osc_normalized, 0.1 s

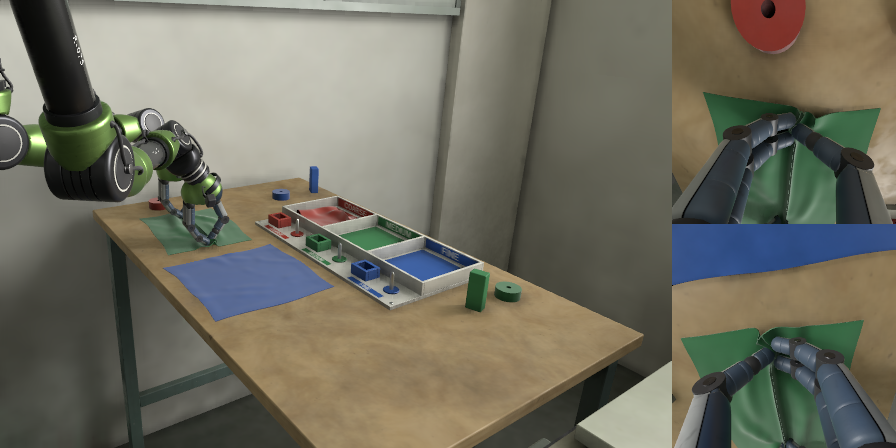R 433 136 15, -2 1 -100, -100 7 2, 0, tips 0 -18 143, 12 -4 143, -12 -5 143. L 448 328 15, -2 1 -100, 100 -8 -2, 0, tips 0 16 142, 12 4 143, -12 5 143. Base. Camera -40 -990 513, 56 75 -35, 81 -59 4

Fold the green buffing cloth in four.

[0.021, 0.002, 0.072, 0.000, 0.000, 0.000, 1.00, 0.000, 0.000, 0.000, 0.000, 0.000, 0.000, 0.000, 0.000, 0.000, 0.019, -0.005, 0.071, 0.000, 0.000, 0.000, 1.00, 0.000, 0.000, 0.000, 0.000, 0.000, 0.000, 0.000, 0.000, 0.000, 0.000, 0.000, 0.000]
